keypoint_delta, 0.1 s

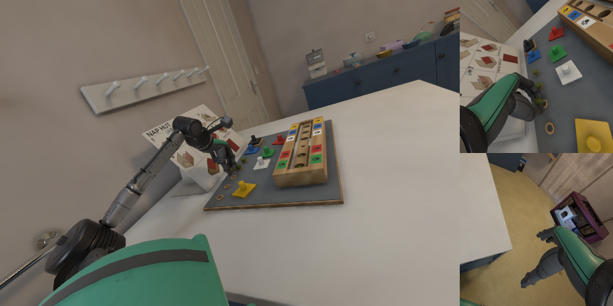R 287 32 -39, 0 100 0, 94 0 33, 96, tips 15 -12 123, 21 106 124, 4 106 125, -13 107 122, -28 104 102. L -100 245 594, -1 100 0, -28 0 -96, 13, tips 15 -31 124, 24 -59 125, 6 -59 125, -10 -40 65, -21 -39 58. Base. Head 72 11. Camera 291, -13 30 94, 92 38 0

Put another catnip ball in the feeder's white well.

R500500500 L517469502504499513497499488t501488496i499505498m500504498r500500497l501500499 B500500500
